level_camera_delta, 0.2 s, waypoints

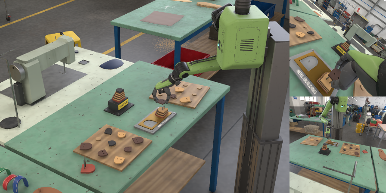R 81 1182 2030, -1 100 0, -95 -1 32, 37, tips 15 19 124, 24 70 125, 5 72 125, -11 43 55. Base. Camera 1283, 0 49 87, 100 1 0

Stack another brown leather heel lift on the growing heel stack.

R504511492499498500485t503532491i498485496m500484494r500500500 B500500501
